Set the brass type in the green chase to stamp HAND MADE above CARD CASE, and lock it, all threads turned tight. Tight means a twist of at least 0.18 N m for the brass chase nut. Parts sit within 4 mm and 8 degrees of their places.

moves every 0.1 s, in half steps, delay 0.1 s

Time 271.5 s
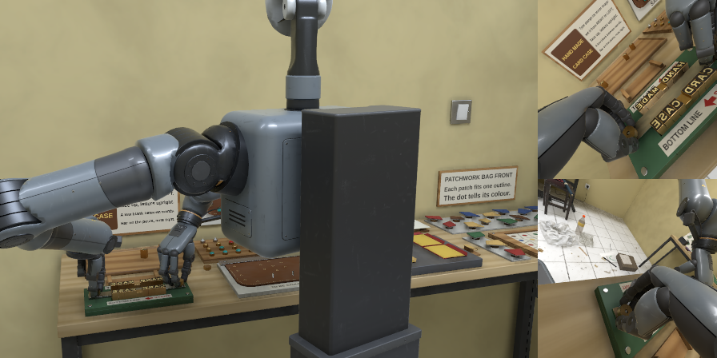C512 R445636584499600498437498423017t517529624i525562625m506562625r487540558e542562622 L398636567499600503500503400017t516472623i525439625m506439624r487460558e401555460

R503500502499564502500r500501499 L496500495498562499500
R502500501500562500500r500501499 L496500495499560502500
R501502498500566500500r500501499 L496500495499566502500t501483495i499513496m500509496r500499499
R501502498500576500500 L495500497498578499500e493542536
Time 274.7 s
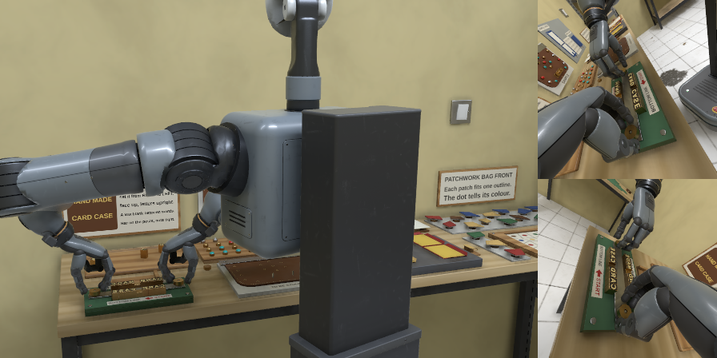C512 R445635583498600501400498495028t517525623i526569624m506569624r487540566e555578616 L397635567501600501427501432027t517475624i525431624m506432625r487460566e396551474

R499500504498414499500 L503504499503414499500
R498500506498428499500 L500502500503430499500
R497500505500440500500 L503502499503440499500
R498500503500446500500e473472504 L504504501502446501500e511506472
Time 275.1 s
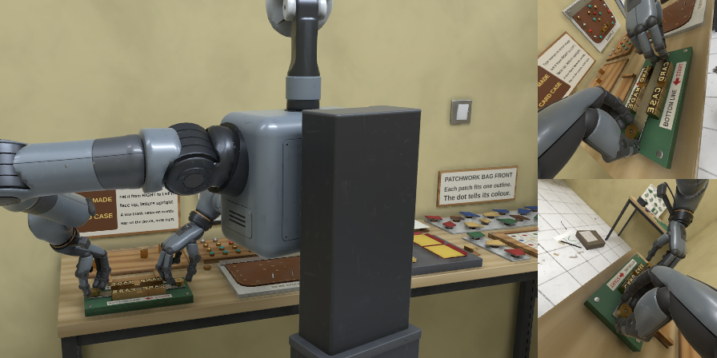C512 R445635584498600499418498443028t517525623i526569624m506569624r487540566e547561623 L396635567500600502473502404027t517475624i525431624m506432625r487460566e398544466

R499500502498446499500e462486497 L509504501502446501500e517540463
R500502500498438499500 L508504503501440498500e525574459
R498502499500430500500 L503506502503430499500e530590465
R497504498500426500500t500502500m500498500 L498506503502426501500t500498500i500501500m500503500
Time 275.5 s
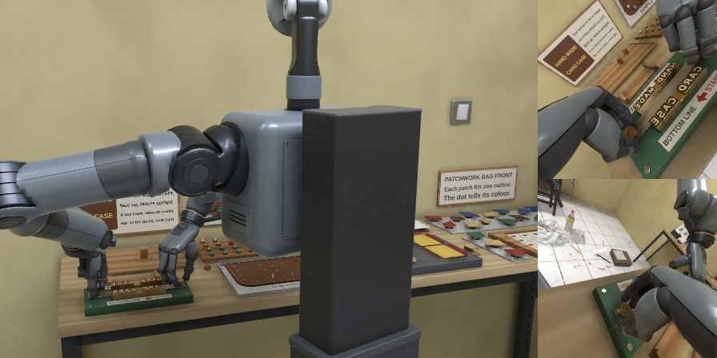C512 R445636585499600498451497413028t517525623i526569624m506569624r487540566e538560621 L398636567500600502517502402027t517475624i525431624m506432625r487460566e402557458

R497502498500426500500t500505500i500497500m500496500 L496500502502426501500t500495500i500504500m500506500
R499500497500432500500m500496500 L496500502502432501500t500495500
R501500498501452498500t500499500i500497500m500496500 L498500503502450501500t500501500i500504500m500506500
R501500498501474498500i500497501m500496501 L501500506500474500500i500504500m500506499
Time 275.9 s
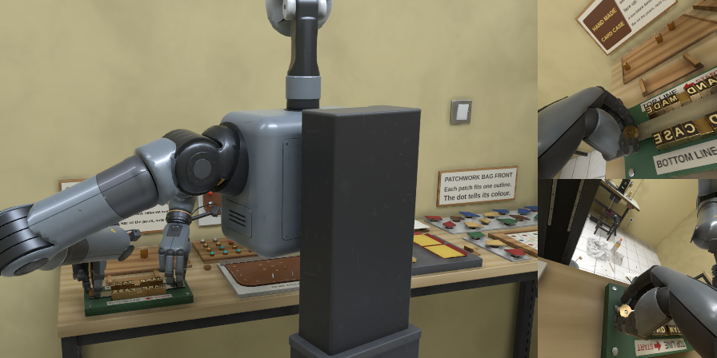C512 R445636584500600497496497400023t517526624i525566624m506565624r487540566e526563616 L397636567499600502561503421022t516475624i525435624m506438625r487460566e408572458

R500500500500490500500i500497501m500496501 L502500504499490502500t501500499i500504500m500506499
Ri500496500m500495500 Li500504500m500501499
Ri499494500m500498500 L502500501i500505500
Ri499494500m500499499 Lt500498500i500503500
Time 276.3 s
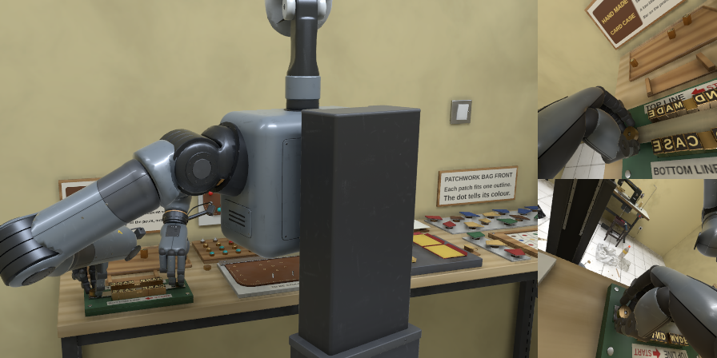C512 R445636584500600496500496400021t517524624i525562625m506561626r487540566e525563615 L397636568498600502564503423020t517476623i525439625m506440625r487460566e408574459

Rt500502500i500498500m500498499 Lt501488498i500504498m500506498r500500499
R501502503501504498500t501513497i500495498m500493497r500500499 L502500501500504500500t502478495i499508497m500511496r500500497
R501502503501530498500t502522494i499491496m500488495r500500497e526492515 L503500499498530499500t502477493i499510496m500512495
R501500506502560501500t502523493i499489496m500488495 L504500498498562499500t502477493i499511496r500500497
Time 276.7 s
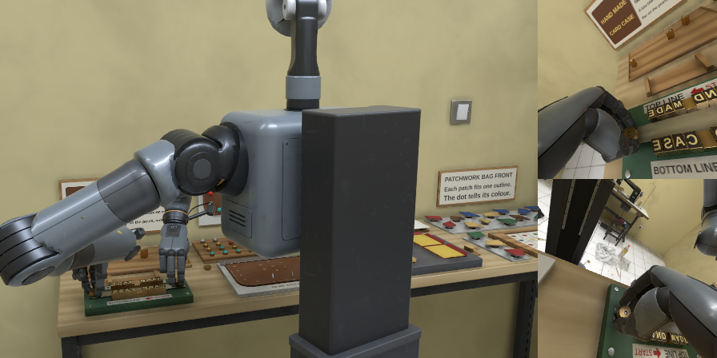C512 R445636584501600497491497400017t517527623i525560625m506561625r487540565e527563616 L397637568498600502557502418017t517474623i525440624m506441624r487459564e407571458

R502500504501574503500t502523493i499489496m500487495r500500497 L505500496500576500500m500512495r500500497
R502500504499576502500t502525491i499486494m500486493r500500497 L503500495500576500500t502475492i499513495m500514494r500500497
R502500504500576500500t503529489i499484493m500483491r500500497e555476522 L502500494498574499500t503471490i499515494m500516492r500500497
R502500504500572500500r500500497 L499500494498568499500t504470489i499516494m500517492r500500497
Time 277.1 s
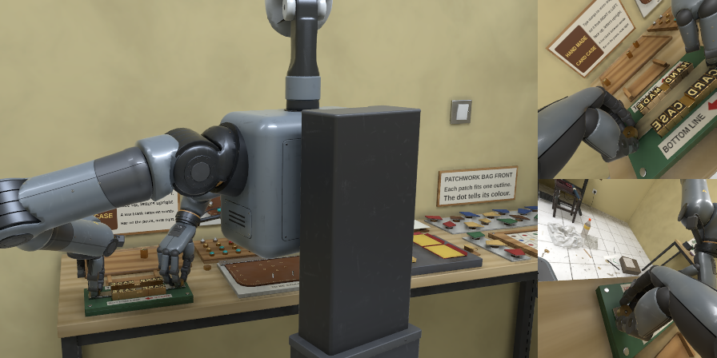C512 R445636584499600498441498419016t517529623i525561625m506561625r487540561e540560622 L398637568499600502505502400016t516473623i525440625m506440625r487459560e401554460

R503500502499564502500r500500497 L497500493500562500500
R503500502499560502500 L496500495499558502500r500499498
R503500499500560500500t503527490r500501498 L496500495497560501500
R504500498500568500500 L496500495497570501500e494536527
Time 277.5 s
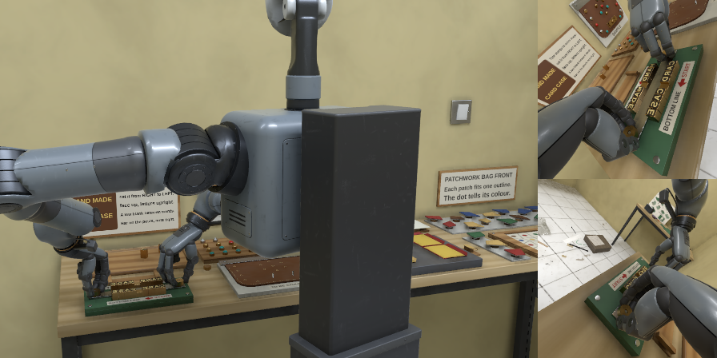C512 R445636584498600499411498454016t517529623i525561625m506562625r487540558e547561623 L397637567500600503461502408016t518472623i525439625m506440625r487459558e398548467

R504500498500580500500 L496500495498580499500t502472489i499518493m500517491r500499499
R504500498499590502500t504527490r500501499 L496498495498588499500
R502500497499602502500 L495498497497602501500
R502500497500612500500 L495498497499612502500
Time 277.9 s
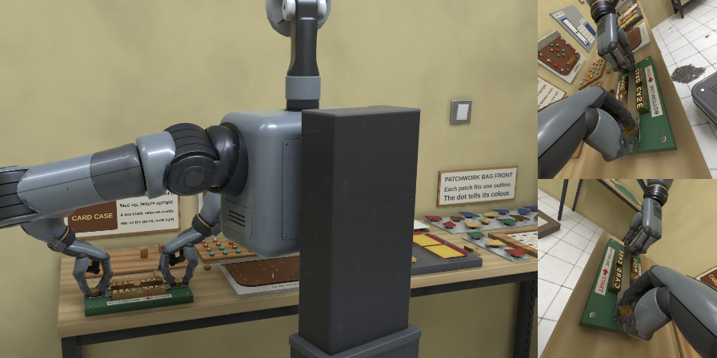C512 R444636584498600500401498516016t517529623i525561624m506562625r487542557e553581614 L397637567502600502413503450016t518472623i525439625m506440625r486458557e396559478

R499500497500616500500e454588427 L494498498499614502500
R499500497502618501500 L494498498499616502500e501514608
R499498497502618501500 L494498498498616503500
R498498499500612500500 L496498499498610503500e509498582
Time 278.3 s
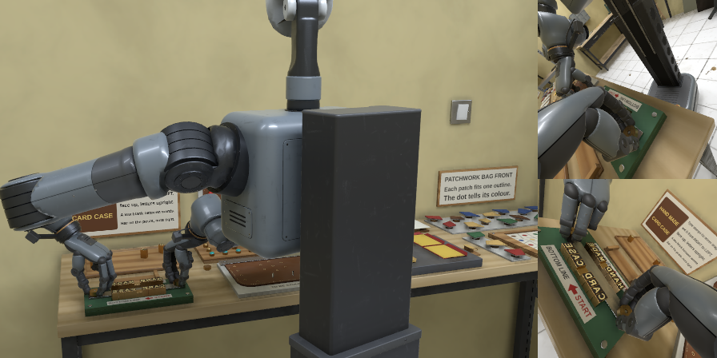C512 R444636584498600502447497585016t517529623i525561624m506561625r487542557e541597598 L397637567503600501405503532016t517472623i525439625m506440625r486458557e397564498

R498498499500594500500 L497498498498594503500
R498498499501570498500t502519494i499489496m500489495r500501500 L497498498498570503500t501481494i499512496m500512495e504488541
R498498499501542498500t500505499i500498499m500497499r500501500 L497498498499544502500t500495499i500503499m500503499
R498498499500522500500t500499500i500501500m500501500r500499500 L497498498499522502500t501500500i500499500m500499500
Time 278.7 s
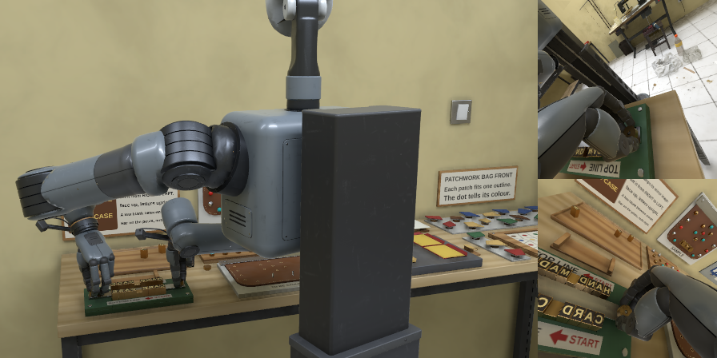C512 R444636584500600503497497600018t517527623i525561624m506561625r486543557e530602585 L397637567503600499434502575017t517473623i525439625m506440625r486458557e398562507

Ri500502500m500502500r500499500 Lt501501500i500498500m500499500
Rt501499500i500502500m500502500 Lt500501500i500498500m500498500
Rt501499500i500503500m500502500 Lt500501500i500498500m500498500
Rt501497500i500505500m500506500r500499502 Lt500504500i501494500m500493499r500501502
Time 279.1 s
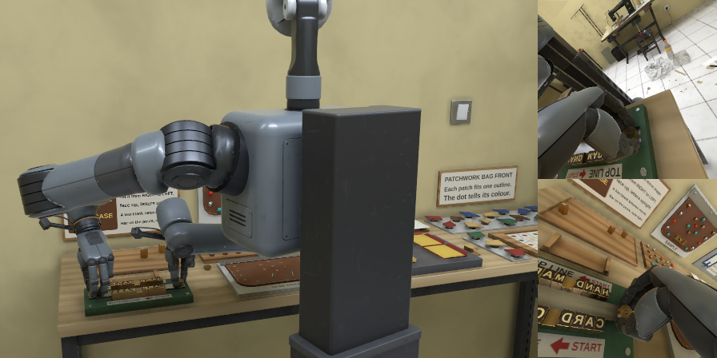C512 R444636584500600503501497600023t517525623i525564624m506565625r487542557e529602584 L397636567502600499437502578022t517475624i525436625m506436626r486458557e398562508

Rt500497500m500505499r500499505 Lt500503500m500493499r500501505
R502500501t499500500m500503499r500500506 L502500501t500501500i500497500m500495499r500502506
R502498501500492500500r500499506 Lt499498500m500499500r500501506
R501496498500464500500r500499505e525492538 Lm500501500r500501505
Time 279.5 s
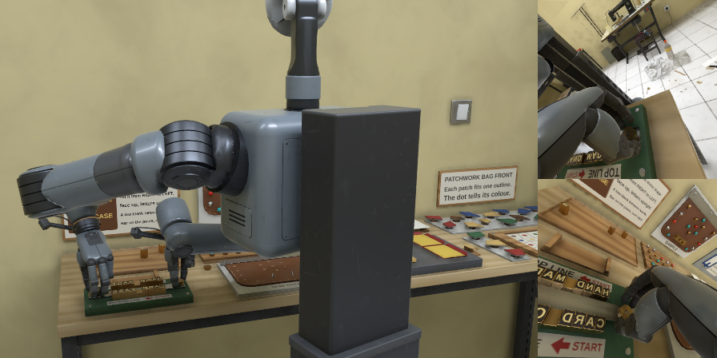C512 R444636584500600503499497600028t517524623i525568624m506569624r487541563e529602584 L397637567502600498437502578030t517477624i525431625m506430625r487460563e398562508

R502494497500434500500 L502500501500498500500
R504494498500412500500m500499500 Lt500499500r500500502
R506494499500400500500e575460582 L502498501500496500500
R506496499500396500500 L500498500500496500500
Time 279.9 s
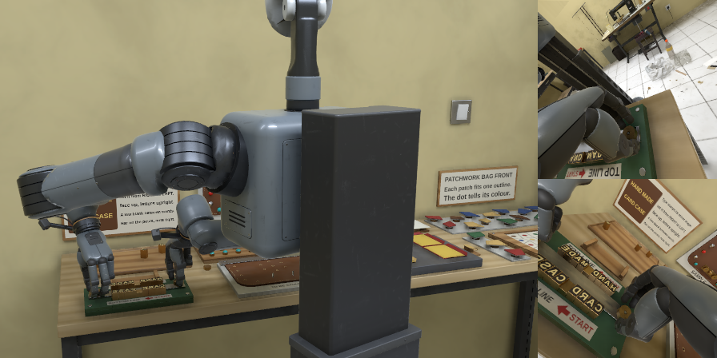C512 R444635584499600502443497582027t517525623i525568624m506569624r487540566e542596599 L397636567502600498436502576028t517475624i525431625m506431625r487460567e398562507

R503498499500394500500 L498500499500496500500
R503502499500394500500e558430569 L500500500500496500500
R502504501500394500500 L500500500500496500500
R502506501497394501500 L500500500500496500500
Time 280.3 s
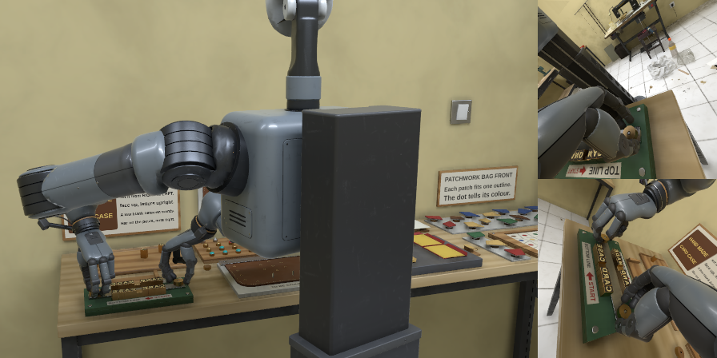C512 R445636583498600501402498518027t517525623i525568624m506568624r487540566e553582614 L397636567502600499433502575028t517475624i525431625m506431625r487460567e398562507

R499506502497400501500t500504500i500497500m500497500
R496502502499418502500t500505500i500496500m500496500 L499500497500498500500
R494498501499438502500i500496500m500501500 L499500497500498500500
R497498501498462499500t500499500i500495500e469442515 L499500497500498500500
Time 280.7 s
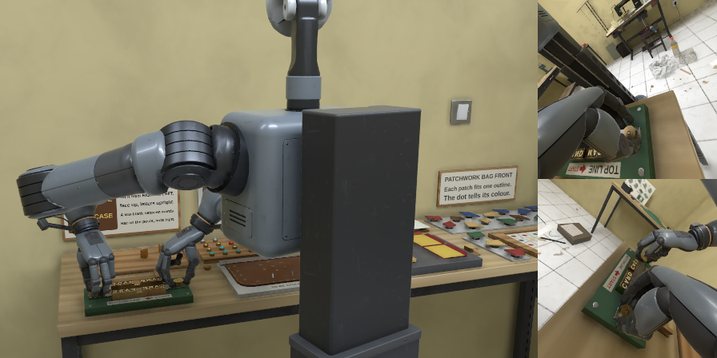C512 R445637584497600499410497457022t517527624i525565625m506566624r487540566e549564622 L397637567502600498432502573028t517475624i525431625m506431625r487460567e398562507

R497498501500480500500i500495500
Ri500495500
Ri500495500
Rt501510498i500497499m500496499
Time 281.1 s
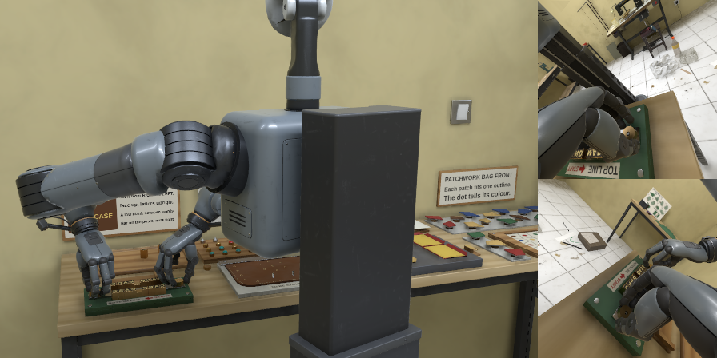C512 R444636583497600499414497449023t517525624i525560625m506569624r487540566e546560623 L397637566502600498432502573028t517475624i525431625m506431625r487460567e398562507

Rt502522494i499492497m500491497r500501498 L502500501
Rt503532488i499487494m500487495r500500497
R500500500498508499500i499485494m500490496r500500497
R500500500498534499500t503530488i499484493m500490496r500500497
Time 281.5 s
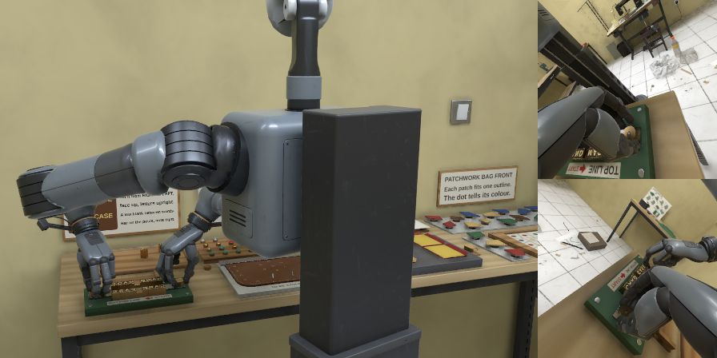C512 R445636584498600498413497452016t517529623i525560624m506563623r487540563e547560623 L397636567502600498432502573028t517475624i525431625m506431625r487460567e398562507

R498500499500562500500t503529489r500500497 L498500499
R499500502502586501500m500489496r500500497
R499500504501598503500i499486495r500500497
R499500504501602503500
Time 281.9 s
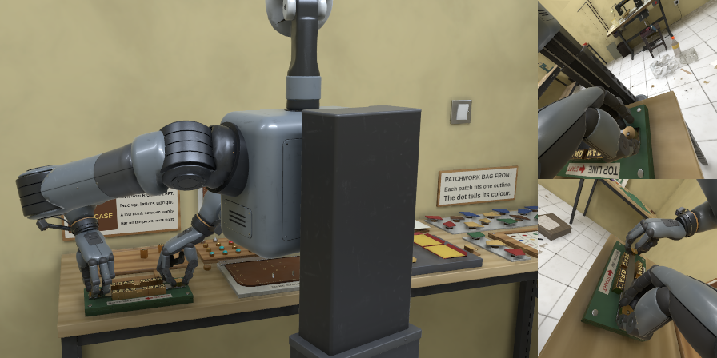C512 R444636583498600499400498507015t516531623i525559624m506565623r487540560e554579616 L397636566502600499432502573028t517475624i525431625m506431625r487460567e398562507

R499500504500602500500i499485494m500487494r500501498e473580442 L501500503
R499500504500604500500
R499500504500602500500
R501498506501602498500r500501499e430548428
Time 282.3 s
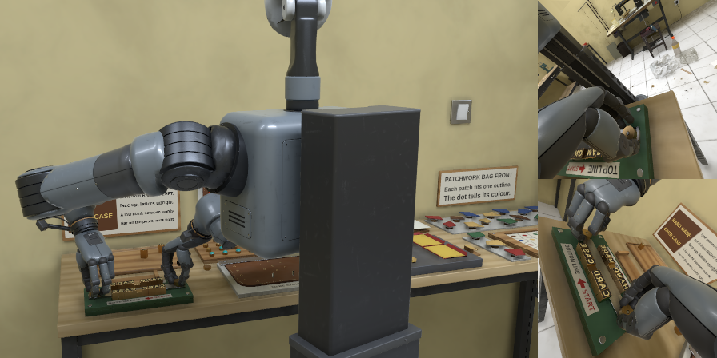C512 R444636583497600501432498573015t517531623i525560624m506565623r487541558e545595602 L397637567502600498431502573028t517475624i525431625m506431625r487460567e398562507

R501498506501596498500
R503498507501582498500
R504498505501562498500t502518494i499490497m500492497
R504498505501536498500t501504499i500498499m500498499
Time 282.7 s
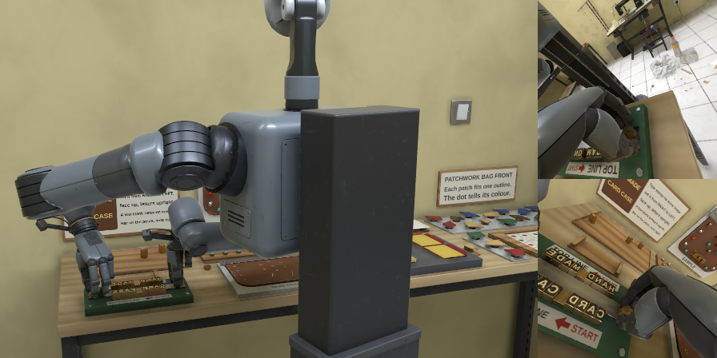C512 R443636584499600502486498599015t517530623i525559624m506564623r487542557e532601588 L397637567502600498432502573028t517475624i525431625m506431625r487460567e398562507

R505498503501518498500t501500500i500501500m500501500
Rt501500500i500502500m500502500
Rt500500499i500502500m500502500
Rt500500499i500502500m500503500
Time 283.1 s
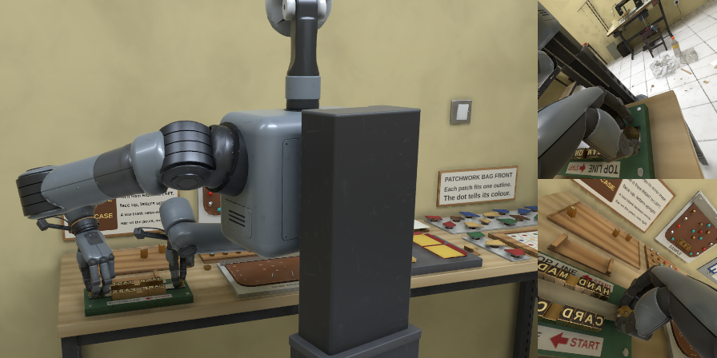C512 R444636584499600503495497600022t518526624i525563625m506566623r487542557e531602586 L397637567502600498432502573028t517475624i525431625m506431625r487460567e398562507

R498502499t499499499i500503500 L499500497
Rm500501500
Ri500501500m500498500
hold
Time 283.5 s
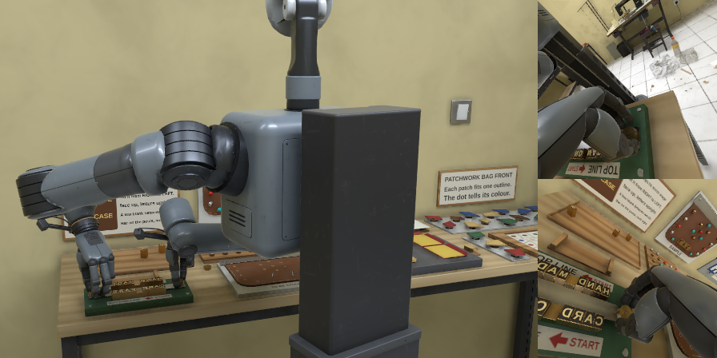C512 R444636584500600503494497600025t517525623i525565625m506568623r487542557e530601586 L397637567502600498432502573028t517475624i525431625m506431625r487460567e398562507

Rt500501500 L500498500500498500500
R501498498500484500500e513494520 L499496502500474500500
R501496498500462500500 L499494502501442498500
R503494499500442500500t500500501i500503500m500501501r500499503 L499494502501412498500e489492450
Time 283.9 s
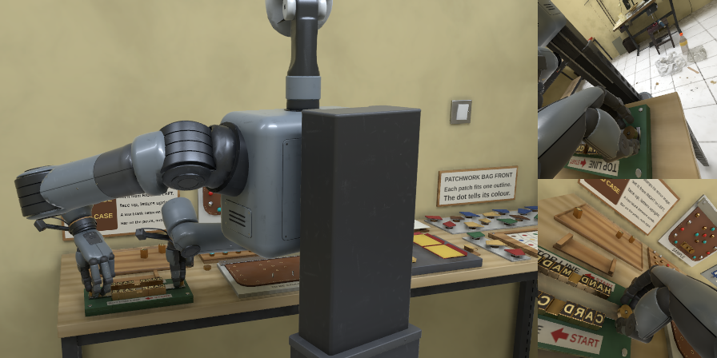C512 R444636584500600503481497598024t517526623i525565625m506566623r487542557e533600590 L397636567502600499418502557028t517475624i525431625m506431625r487460567e397562504

R502494497500430500500 L500494500501394498500
R502496497500426500500 L500492500501384498500
R502498497500424500500r500499504e556464560 L501496498501380498500e494472396
R503498499500424500500m500501500r500499505 L501500498501382498500
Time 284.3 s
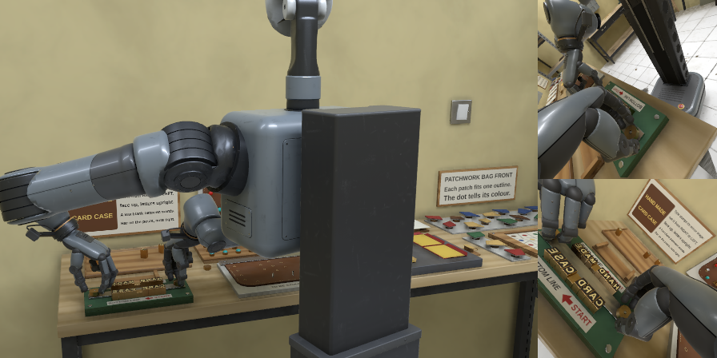C512 R444635583498600502433497574026t517525624i525568625m506567624r487541561e544595602 L397635567502600500402502478028t517475624i525431625m506431625r487460567e395558486

R503502502500424500500r500500505 L503502499503382499500
R502504501499434502500r500500503 L504504501503396499500
R502502501499448502500r500500502e526462534 L504504501503420499500e507450452
R499502502499456502500 L504508501500432500500
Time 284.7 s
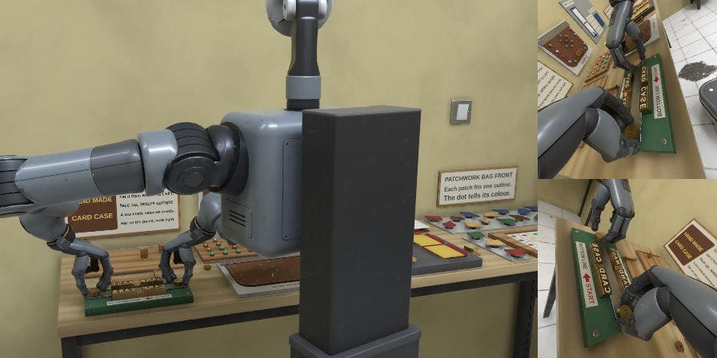C512 R444636583497600501406497535026t517525624i525568625m506568624r487540566e552586611 L397636567501600502443502418028t517475624i525431625m506431625r487460567e397549470

R499504502498460499500t500503500i500497500m500498500r500500501 L501506503502436501500t500497500i500504500m500503500
R500504500498462499500t500505500i500495500m500496500 L503504502503440499500t500495500i499506500m500505500
R500500500500466500500t500505500i500495500e504482512 L505500503503446499500t500495500i499506500m500505500e512514470
R499500502500472500500t500499500i500495500m500496501e500470519 L505500503503454499500t500501500i500502500m500505500
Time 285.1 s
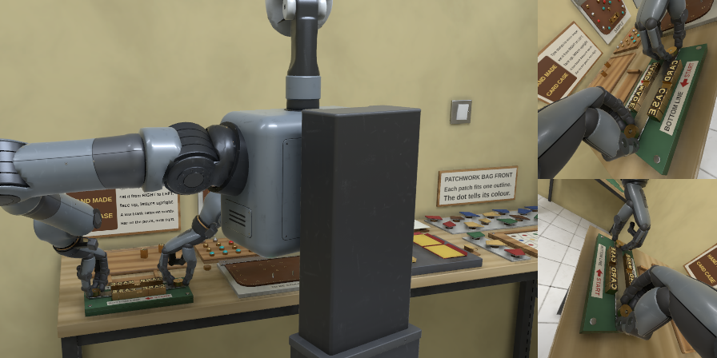C512 R444636583497600500400497507020t517528624i525564625m506565624r487540567e554580615 L397636567500600502484502401021t516473624i525436625m506436625r487460567e398546465

R499500502500480500500t500499500i500495500m500501500 L502500504503468499500t501500500m500505500e511536479
R499500502500490500500t500507498i500498499m500498499 L501500503502484501500t501498499i500502499m500500499
Rt501521494i499493497m500493497r500500498 L500500500500494500500t502484496i499508498m500504498r500500499
Rt502525492i499491496m500491496r500500497 L502500501t503472491i499514496m500509496r500500497
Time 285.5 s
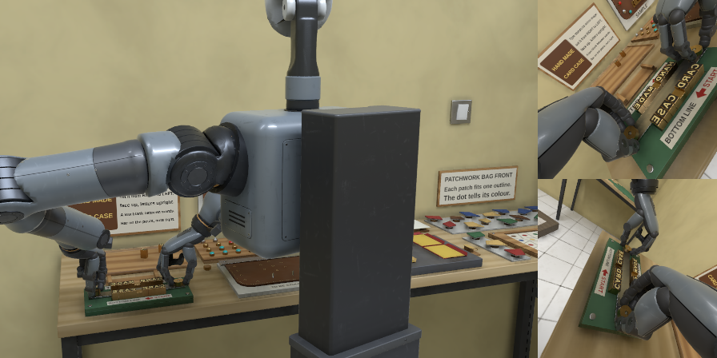C512 R444636584497600500400497497018t517528624i525562624m506564624r487540566e553576617 L397636568500600503499502400020t516474624i525437625m506438624r487460566e400551461

Rt502525492i499490497m500491496r500500497 Lt505463485i498519493m500515493
Rt503527490i499488496m500489495r500500497 Lr500500497
Rt503530488i499487495m500487494r500500497 Lr500500497
Rt504533487i499486495m500486494r500500497 Lr500500497
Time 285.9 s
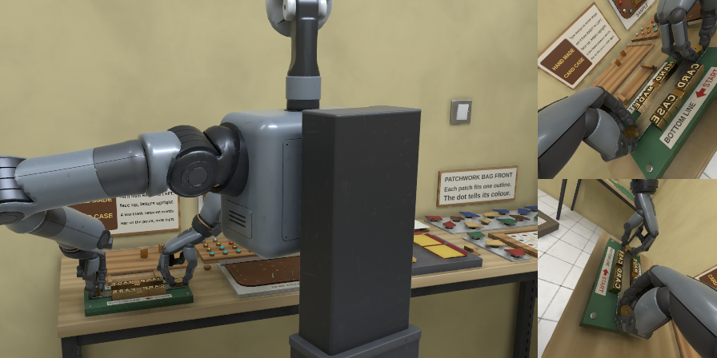C512 R444636583497600500400497497016t517529623i525561624m506563624r487540562e553577617 L397636567500600503499503400016t514472623i525438625m506440624r487460562e400551461

Rt504534485i499485494m500485493r500500497 Lr500500497
R498498503500508500500r500500497 L501500503500506500500
R498498503499522502500 L501500503500520500500r500499497
R496498502499534502500r500501498 L501500503500530500500
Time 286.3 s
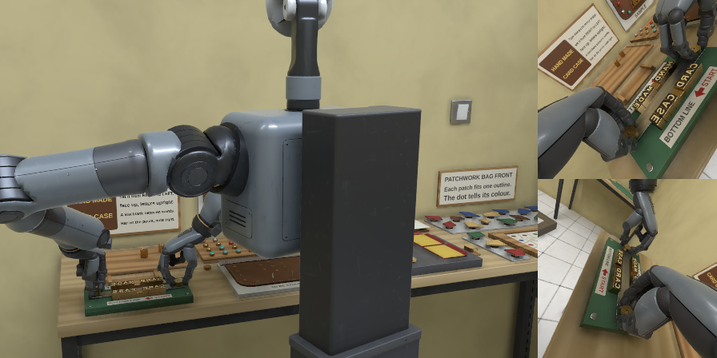C512 R444636583497600500400497504016t517530623i525561624m506564624r487540559e554579616 L397636567500600503493503400016t514472623i525438625m506440624r487459559e399549462

R496498502500540500500 L501500503500534500500
R498498503500540500500 L501500503500534500500t507465486r500499499
R498498503500540500500r500501499 L501500503500534500500
R498498503502542501500 L502500501499534502500
